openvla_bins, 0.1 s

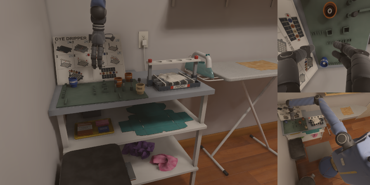R -222 -161 1041, -9 89 44, 3 44 -90, 52, tips 0 -38 177, 15 36 178, -15 37 178. Base. Camera 402, 0 -92 -39

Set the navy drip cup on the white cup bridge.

111 134 129 127 144 139 88 128 128 128 128 128 128 128 128 128 128 128 128
